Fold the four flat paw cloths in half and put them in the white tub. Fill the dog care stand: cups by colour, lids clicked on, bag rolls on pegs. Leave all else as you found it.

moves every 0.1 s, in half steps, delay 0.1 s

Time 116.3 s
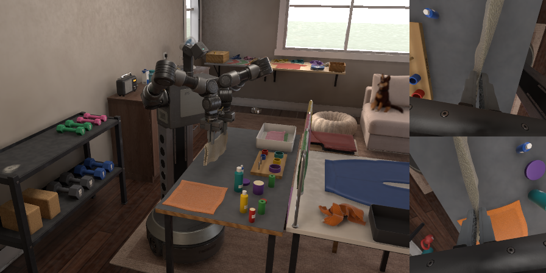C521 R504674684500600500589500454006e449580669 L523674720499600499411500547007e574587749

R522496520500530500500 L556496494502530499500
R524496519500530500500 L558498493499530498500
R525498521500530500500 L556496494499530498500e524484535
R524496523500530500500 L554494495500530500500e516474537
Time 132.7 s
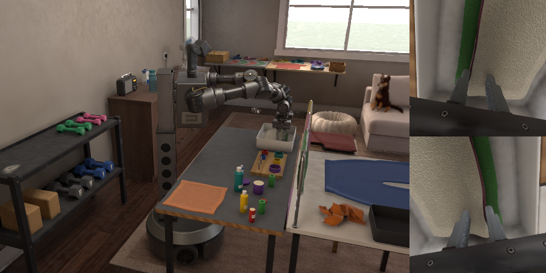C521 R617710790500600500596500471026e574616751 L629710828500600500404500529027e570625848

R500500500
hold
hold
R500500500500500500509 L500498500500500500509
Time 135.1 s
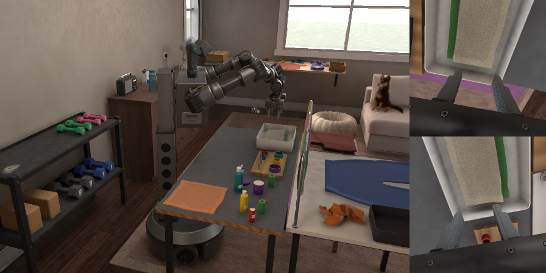C521 R604677794500600500596500471049e567592745 L615677833500600500404500529050e564596866

R439488538 L438488532
R442490536 L441490530e474468560
R464494522 L462494518e479472537
hold
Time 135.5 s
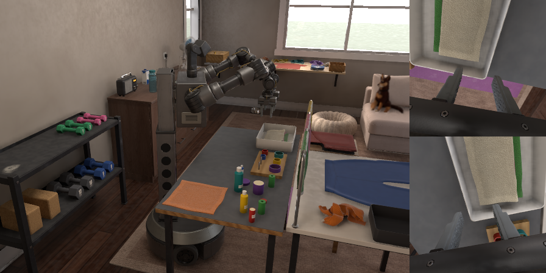C521 R592674802500600500596500471049e566590747 L603674839501600500404500529050e560592879

R499504498 L499502498
hold
hold
hold
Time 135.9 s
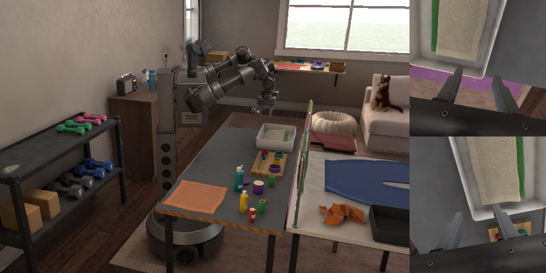C521 R592674802500600500596500471049e566590747 L603674839500600500404500529050e559590880

hold
R500502500
L498502501
R498502501 L498502501
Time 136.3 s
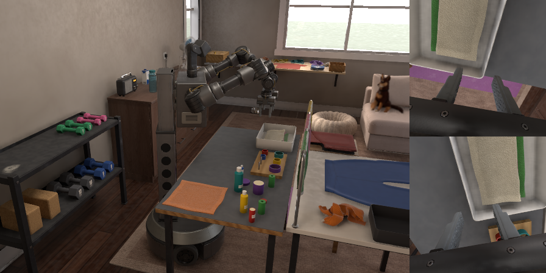C521 R592674802500600500596500471049e566590747 L603674839500600500404500529050e559590880

R498500501
hold
hold
B500500499
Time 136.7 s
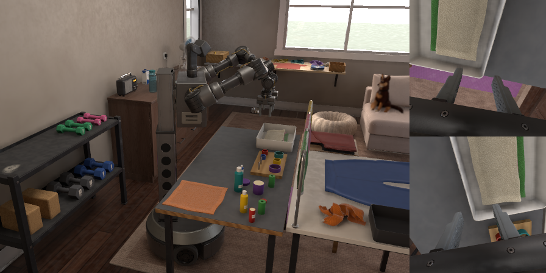C521 R591674802500600500596500471049e566590747 L603674839500600500404500529050e559590880

B500500494
B500500487
B500500480
L500502496 B500500473
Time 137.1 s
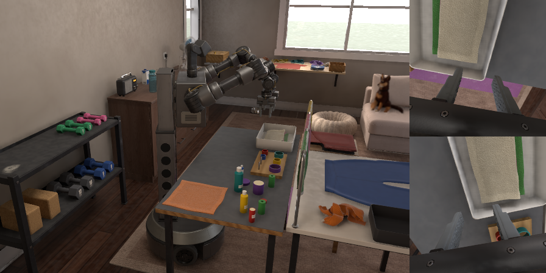C521 R592674799500600500595500469049e565590746 L604674836500600500405500531050e561590879

B500500466
B500500459
R499502498 B500500454
R498502496 B500500448
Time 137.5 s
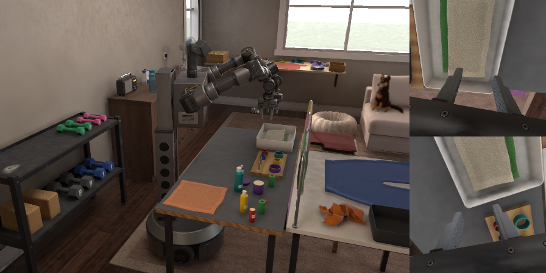C521 R591674785500600500591500459049e560590736 L607674820500600500409500541050e568590869

L499502498 B500500443
B500500438
R499502498 B500500433
L499500498 B500500428
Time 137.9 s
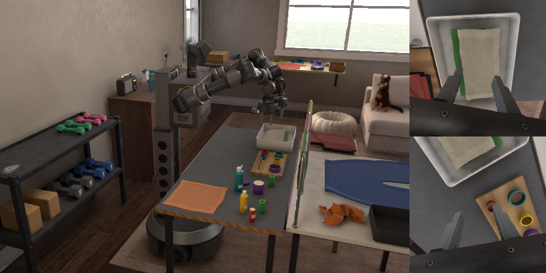C521 R588674763500600500583500444049e549590720 L610674795500600500417500556050e579590850

B500500425
R499502498 B500500422
B500500418
B500500417
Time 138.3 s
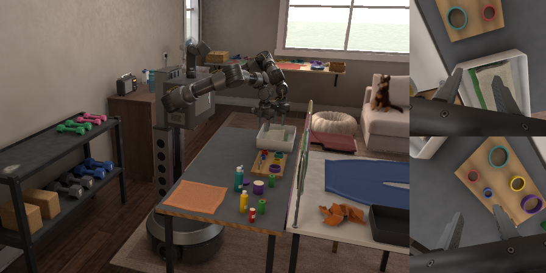C521 R578674735500600500568500427049e531590703 L606674761500600500432500573050e589590823

B500500414
L499502498 B500500414
B500500413
B500500414
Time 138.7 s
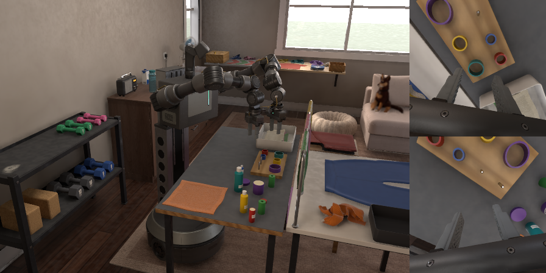C521 R559674708500600500547500412049e506590688 L593674726500600500453500588050e592590790

B500500415
B500500415
B500500416
B500500420
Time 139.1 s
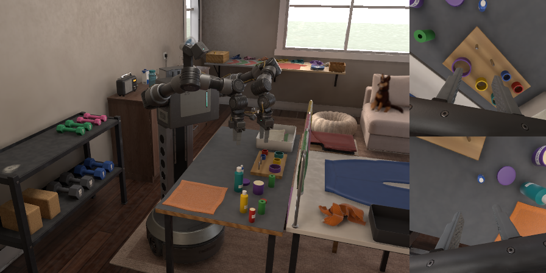C521 R534674686500600500524500403049e478590681 L572674695500600500476500597050e586590757

B500500421
B500500426
B500500429
L501502502 B500500434
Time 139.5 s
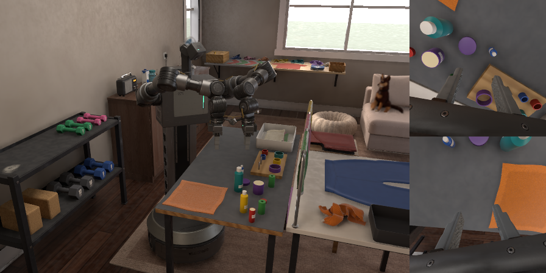C521 R508674673500600500501500400049e451590680 L546674673500600500499500600050e575590729

R501502502 B500500438
B500500443
L501502502 B500500449
B500500455
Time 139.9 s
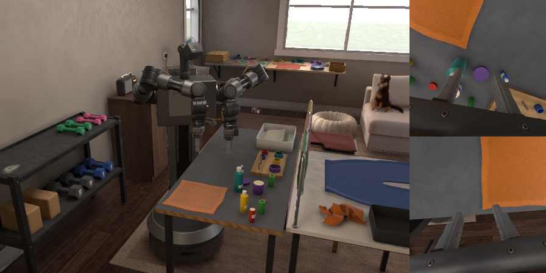C521 R486674666500600500483500401049e430590684 L523674660500600500517500599050e561590710

B500500462
R503502501 B500500468
L503502501 B500500474
B500500481
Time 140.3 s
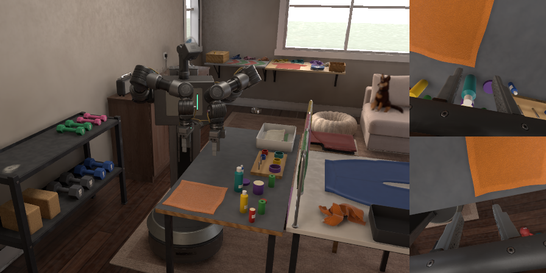C521 R472674665500600500472500404049e417590689 L508674654501600500528500596050e550590699

B500500488
R503502501 L504502503 B500500494
hold
hold
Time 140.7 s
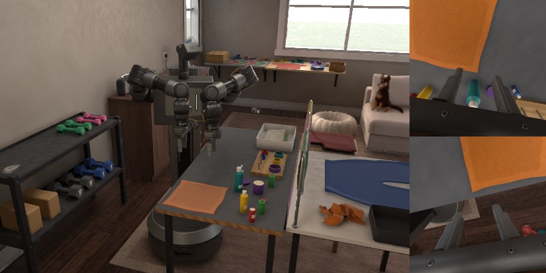C521 R468674664500600500469500405049e413590691 L504674653501600500531500595050e547590695

hold
hold
R499514485 L499514485
R500526470 L499526469
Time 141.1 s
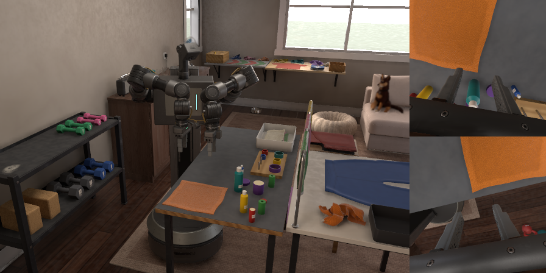C521 R468674664500600500469500405049e414590691 L505674653500600500531500595050e547590695

R501540452500502500500 L501540452500502500500
R501548443 L501548440
R500552438 L499552435
R500552438499502498500 L499552435
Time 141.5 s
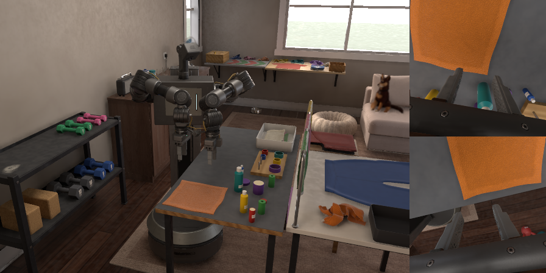C521 R468682655500600501469500405049e418596689 L505682642500600500531499595050e541596692

R500552441 L499552439498502501500
R500554445 L501554443
R502560458 L502560458
R504564470 L503566471
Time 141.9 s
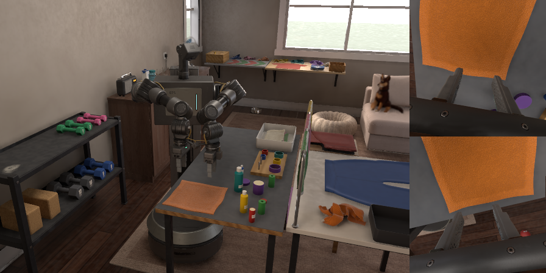C521 R468693643501600501468501405049e425607687 L505693630500600500532500595050e531607687

R505566479498502501500 L505568479
R505568484 L504566482
R503566489 L505564488e485554494
R502560495 L500560496e491552496
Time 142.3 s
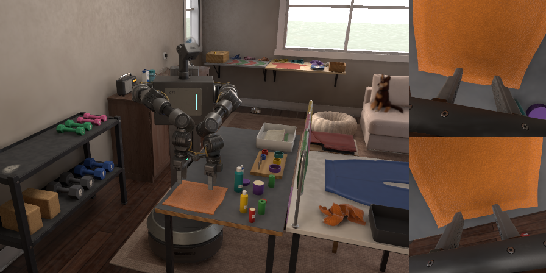C521 R469706639500600500467500406049e431618687 L506706626500600500532500595050e525619684

R499552498 L500554500
R500542500 L500542500
R501534502 L500532500
R501526502 L500524500
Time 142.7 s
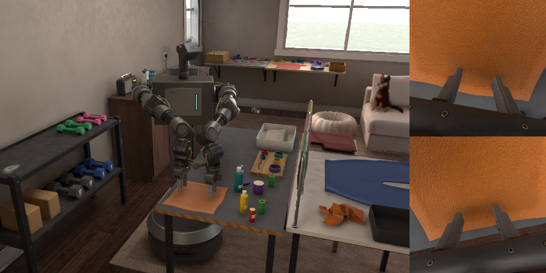C521 R469716638500600500467500406049e433626686 L506716626500600500532500595050e524629684

R500518500 L500520500
R500516500 L500518500
R500514500 L500514500
R499512498 L500510500
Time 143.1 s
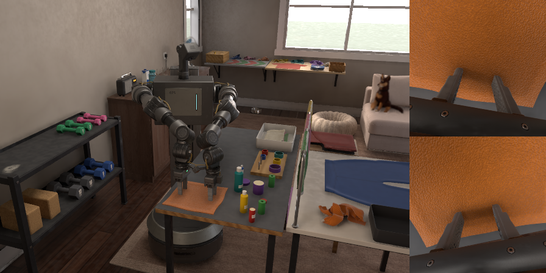C521 R469720638500600500467500406049e433630687 L506720626500600500532500595050e523632684

R499508498 L500508500
R500506500 L500508500
R500506500
hold
hold
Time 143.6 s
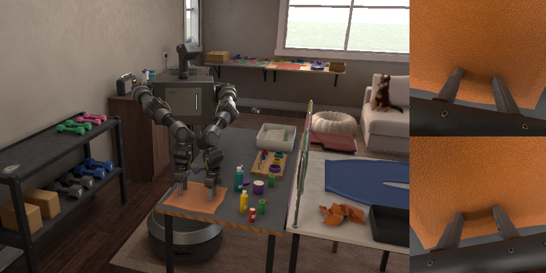C521 R469721638500600500467500406049e433631687 L506721626500600499532501595050e523633684

R500506500500500500493 L500506500502500499492
hold
hold
hold
R499506498500500500492 L500506500500500500492
